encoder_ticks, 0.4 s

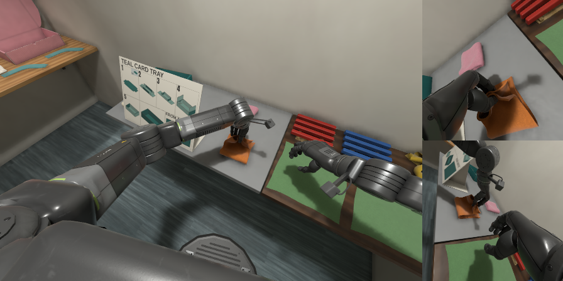R joints 67 71 -92 124 34 -29 45, 421 -191 943, 22 16 -96, 78 56 28, 31, tips 15 24 124, 21 70 125, 4 70 125, -12 70 121, -27 72 109. L joints 57 10 -69 70 36 -74 49, 544 4 849, -20 3 -98, -97 12 21, 0, tips 15 -42 123, 21 -56 126, 4 -55 125, -13 -49 122, -27 -50 110. Torso joints 357. Base. Head 14 52. Camera 68 16 1441, 59 15 -79, 24 -97 0
2814,2850,1000,3464,2430,1721,2565,31,15,24,124,21,70,125,4,70,125,-12,70,121,-27,72,109,2702,2161,1267,2845,2458,1204,2604,0,15,-42,123,21,-56,126,4,-55,125,-13,-49,122,-27,-50,110,357,0,0,2048,2208,2640

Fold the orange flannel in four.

2814,2850,1000,3464,2430,1720,2565,31,15,24,124,21,70,125,4,70,125,-12,70,121,-27,72,109,2705,2150,1268,2820,2459,1214,2595,0,19,-72,107,20,-35,117,4,-46,121,-13,-49,121,-27,-51,110,357,0,0,2048,2208,2640
